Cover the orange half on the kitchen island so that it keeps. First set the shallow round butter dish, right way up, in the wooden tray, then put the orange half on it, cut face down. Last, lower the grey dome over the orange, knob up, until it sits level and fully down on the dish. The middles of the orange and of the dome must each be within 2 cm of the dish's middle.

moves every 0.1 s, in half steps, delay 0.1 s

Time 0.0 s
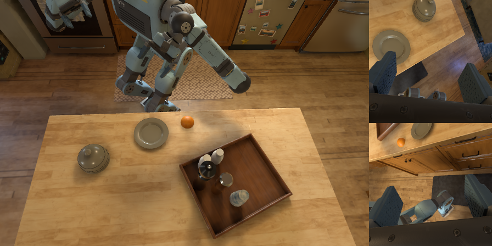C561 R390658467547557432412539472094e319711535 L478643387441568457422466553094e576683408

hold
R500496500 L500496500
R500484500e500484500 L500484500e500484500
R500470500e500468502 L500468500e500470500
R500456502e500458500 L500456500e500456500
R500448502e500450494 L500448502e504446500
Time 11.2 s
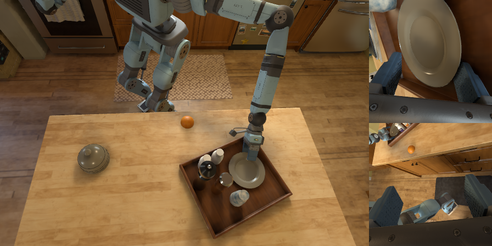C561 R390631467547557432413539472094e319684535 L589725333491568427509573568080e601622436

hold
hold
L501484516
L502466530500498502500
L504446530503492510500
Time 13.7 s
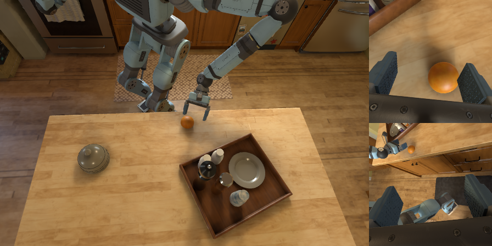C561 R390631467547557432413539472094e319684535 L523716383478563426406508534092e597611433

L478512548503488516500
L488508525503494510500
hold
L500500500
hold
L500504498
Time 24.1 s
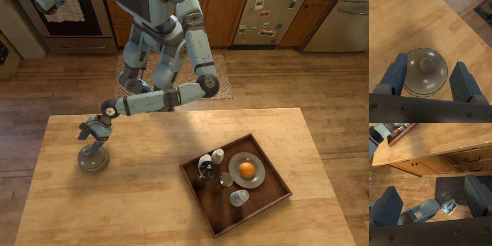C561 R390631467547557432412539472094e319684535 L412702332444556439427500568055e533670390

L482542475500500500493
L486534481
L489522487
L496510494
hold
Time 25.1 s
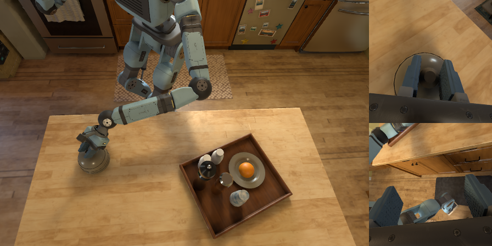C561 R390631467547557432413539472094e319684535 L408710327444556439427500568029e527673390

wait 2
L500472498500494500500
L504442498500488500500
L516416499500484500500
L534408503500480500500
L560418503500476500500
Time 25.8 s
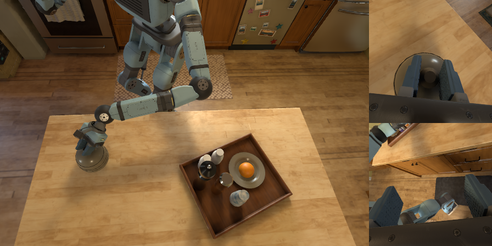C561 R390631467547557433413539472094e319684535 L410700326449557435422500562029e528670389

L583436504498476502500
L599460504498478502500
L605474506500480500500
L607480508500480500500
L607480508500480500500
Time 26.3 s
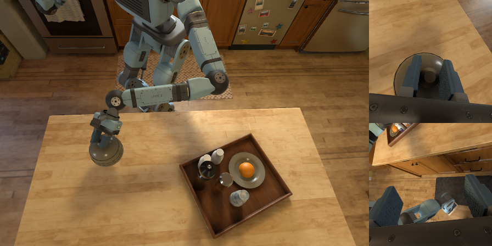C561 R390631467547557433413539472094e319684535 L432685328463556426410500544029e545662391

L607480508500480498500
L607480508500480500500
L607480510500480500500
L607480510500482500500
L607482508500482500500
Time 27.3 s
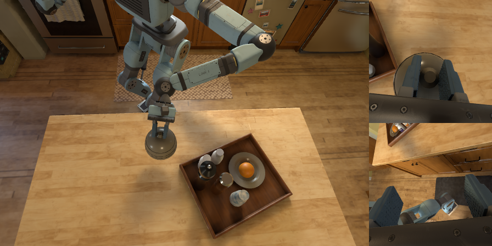C561 R390631467547557433413539472094e319684535 L490675333493557418400500509029e583631411

L607482510500480500500
L607482508500480500500
L607484506500478498500
L607486506500476498500
L607488504500476500500e518454549
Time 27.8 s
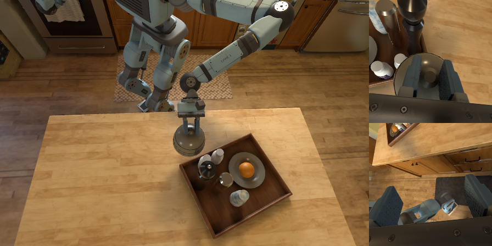C561 R390631467547557432413539472094e319684535 L520670335509556418401500490029e593610427

L608490502500476500500e516460547
L610496499500474500500e511466539
L608500496500472500500
L608504492500472500500
L606510490500472498500
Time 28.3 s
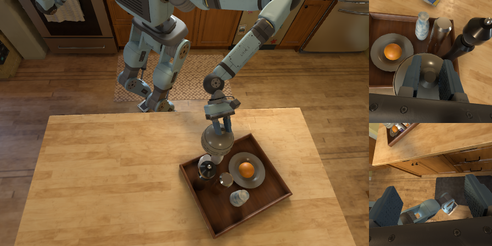C561 R390631467547557432412539472094e319684535 L550669335528556422406500466029e597599438

L603516484500476498500
L598526476500480500500e502508498
L590538469500482500500
L579550460500480500500
L562562451500480500500
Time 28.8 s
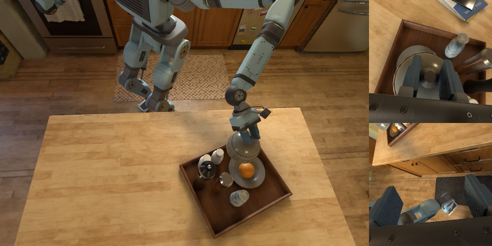C561 R390631467547557432412539472094e319684535 L578675329544556430415500447029e597599439

L544568448500482500500
L529558458500486498500
L516540471500490500500
L505518486500494500500
hold
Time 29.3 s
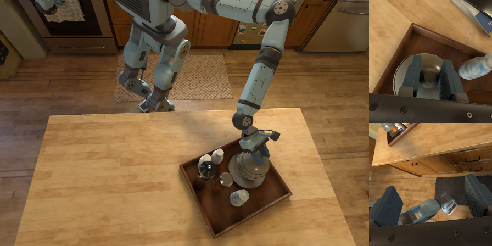C561 R390631467547557433412539472094e319684535 L590692317554556438425500434029e593612426

L496498502
hold
L500504500
L498522498
L498542498
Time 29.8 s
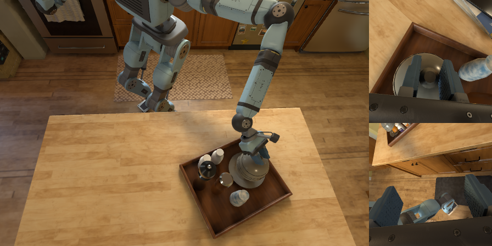C561 R390631467547557432412539472094e319684535 L590692317555556438425501434029e593612425

L498548500
L498544500
L498532500498500502500
L498522502500500502531
L500510502500500500500
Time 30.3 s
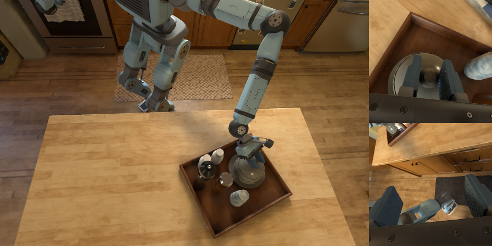C561 R390631467547557433412539472094e319684535 L590704316554556438425500434029e591618421

hold
L500502500
hold
hold
hold
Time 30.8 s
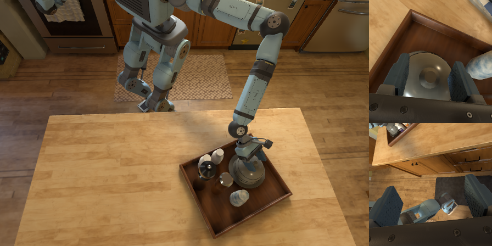C561 R390631467547557432412539472094e319684535 L590705317554556438425500434060e590618421

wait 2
L491478511
L480454526
L470446550e519460537
L459452571
L454462582
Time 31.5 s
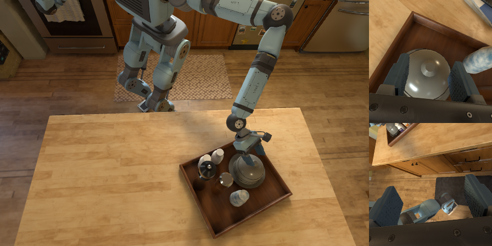C561 R390631467547557433413539472094e319684535 L586697322555556438425500434060e593612425

L454472580
L463480565
L474486548
L488494525
hold
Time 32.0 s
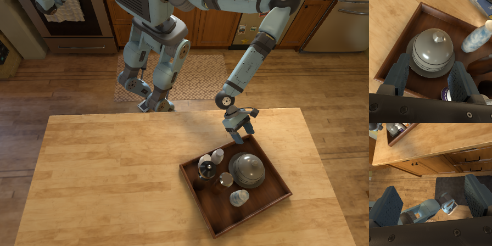C561 R390631467547557432413539472094e319684535 L575689342554556437425500434060e596602434

L500502500
hold
hold
hold
hold
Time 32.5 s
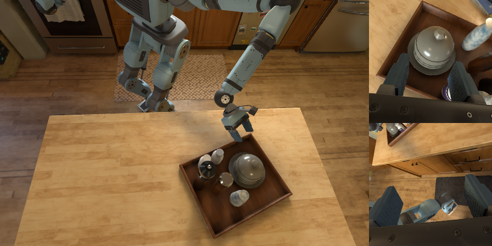C561 R390631467547557432412539472094e319684535 L574689343554556438425500434060e596601435

hold
hold
hold
hold
hold
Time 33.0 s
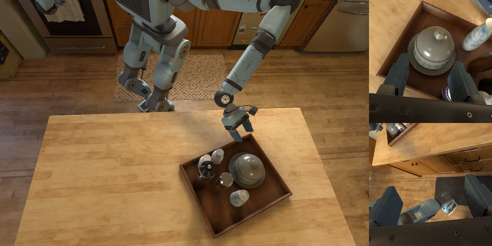C561 R390631467547557432412539472094e319684535 L574689343554556438425500434060e596601435

hold
hold
hold
hold
hold
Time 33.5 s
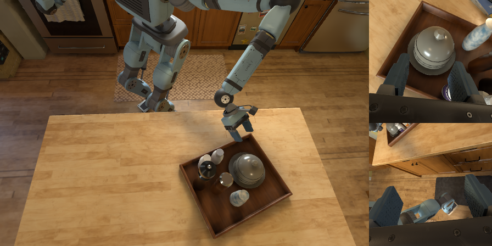C561 R390631467547557432412539472094e319684535 L574689343554556438425500434060e596601435

done
